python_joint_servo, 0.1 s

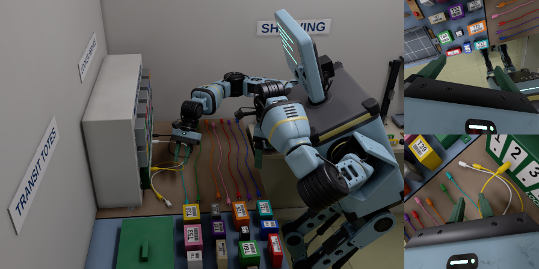R joints 115 37 -87 91 93 -56 -10, 613 -88 108, 26 52 -81, 89 -46 -1, 32. L joints 149 49 -76 118 126 -111 49, 356 214 334, 0 0 -100, -48 -88 0, 110. Torso joints 380. Base. Camera 626 1227 1056, -6 -84 -53, -100 8 -1
right.servo_j([2.008, 0.640, -1.510, 1.585, 1.624, -0.981, -0.176])
right.gripper.move(0.032)
left.servo_j([2.598, 0.857, -1.331, 2.051, 2.207, -1.931, 0.860])
left.gripper.move(0.110)
torso.move(0.380)
base.move(0.000, 0.000, 0.000)

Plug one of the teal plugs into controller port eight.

right.servo_j([1.994, 0.548, -1.505, 1.499, 1.706, -1.001, -0.356])
left.servo_j([2.600, 0.856, -1.330, 2.049, 2.208, -1.932, 0.860])
torso.move(0.379)
